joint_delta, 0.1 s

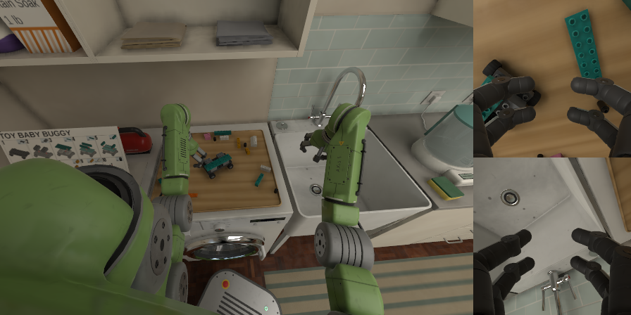R joints -15 17 54 56 135 127 66, 654 -43 166, 41 11 -91, 7 99 16, 44, tips 18 -30 146, 18 30 146, -18 30 146, -18 -30 146. L joints 31 -15 83 47 117 153 6, 441 415 75, 1 0 -100, -20 98 -1, 35, tips 19 26 131, 18 -25 130, -18 -25 130, -18 25 131. Torso joints 688. Base. Camera 103 34 680, 57 28 -77, 43 -90 0

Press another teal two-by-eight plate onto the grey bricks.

R500499497501502496502501t500500500i500501500m500501500r500499500 L561506474496532455644499t500500499i500500499m500500500r500500500 T502 B500500500
